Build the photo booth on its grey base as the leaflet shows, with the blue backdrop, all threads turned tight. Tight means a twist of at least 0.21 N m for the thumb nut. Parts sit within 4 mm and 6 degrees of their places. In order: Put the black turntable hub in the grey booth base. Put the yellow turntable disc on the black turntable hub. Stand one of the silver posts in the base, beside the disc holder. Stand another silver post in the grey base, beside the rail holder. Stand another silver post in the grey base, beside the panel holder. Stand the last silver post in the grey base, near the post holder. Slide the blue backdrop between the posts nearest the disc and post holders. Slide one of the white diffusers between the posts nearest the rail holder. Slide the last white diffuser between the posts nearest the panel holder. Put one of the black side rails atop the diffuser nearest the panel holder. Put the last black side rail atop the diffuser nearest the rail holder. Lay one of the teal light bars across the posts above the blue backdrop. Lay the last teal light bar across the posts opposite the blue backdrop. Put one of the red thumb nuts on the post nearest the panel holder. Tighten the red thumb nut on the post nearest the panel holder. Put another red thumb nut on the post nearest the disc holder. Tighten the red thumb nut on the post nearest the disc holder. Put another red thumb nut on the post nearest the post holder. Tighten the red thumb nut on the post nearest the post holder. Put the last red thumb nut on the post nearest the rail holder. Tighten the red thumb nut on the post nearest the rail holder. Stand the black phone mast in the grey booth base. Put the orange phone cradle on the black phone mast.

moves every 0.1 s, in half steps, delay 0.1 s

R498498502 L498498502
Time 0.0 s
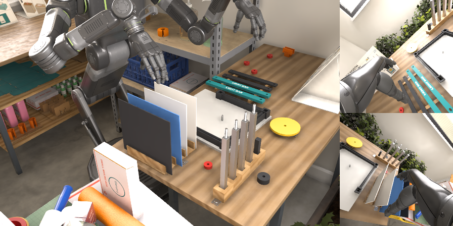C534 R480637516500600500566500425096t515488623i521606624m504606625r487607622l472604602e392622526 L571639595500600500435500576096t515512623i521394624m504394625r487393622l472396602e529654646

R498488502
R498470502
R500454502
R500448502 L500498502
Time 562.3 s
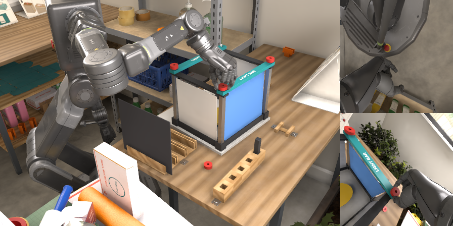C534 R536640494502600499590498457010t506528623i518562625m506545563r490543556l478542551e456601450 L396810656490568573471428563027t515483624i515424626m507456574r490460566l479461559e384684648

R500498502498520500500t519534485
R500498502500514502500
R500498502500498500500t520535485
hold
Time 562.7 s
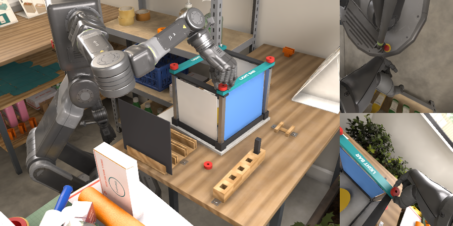C534 R536640494502600499585497447010t507528623i518562625m506545563r490543556l478542551e460603451 L396810656490568573471428563027t515483624i515424626m507456574r490460566l479461559e384684648

Rt521535485
hold
hold
Rt521536484
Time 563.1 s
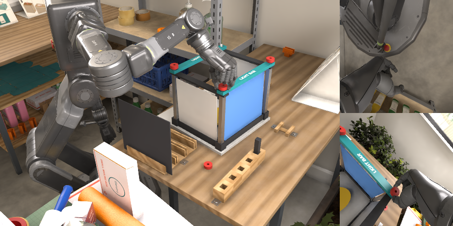C534 R536640494503600499587497450011t509527623i518562625m506545563r490543556l478542551e459602451 L396810656490568573471428563027t515483624i515424626m507456574r490460566l479461559e384684648

Rt514527491i503474489
Rt506510498i500491497
Rt499500500i501500500
Rt500499500i502501500
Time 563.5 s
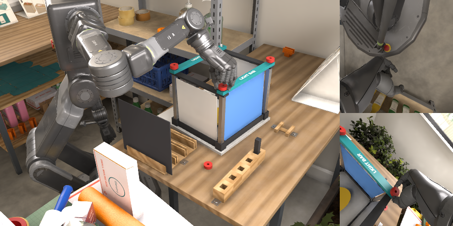C534 R536640494503600499587497450012t509526624i516563625m506545562r490543556l478542551e459602451 L396810656490568573471428563027t515483624i515424626m507456574r490460566l479461559e384684648

Rt500498500i501501500
Rt501498500i501501500
Rt501494500i500505500m500500502r500499501l500499501
Rt504493500i499510499m500499506r500498504
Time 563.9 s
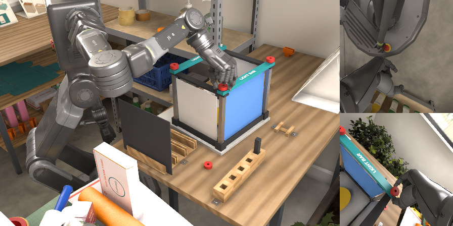C534 R536640494503600499586497450016t509524624i518566626m506545563r490543556l478542551e459602451 L396810656490568573471428563027t515483624i515424626m507456574r490460566l479461559e384684648

Rt505495501i498509500m500498507l501498505
Rt504499500i498504500m500499507r500499507
Rt502500500m500500506l500499503
Rt501501500i499499500r500500504l500500502
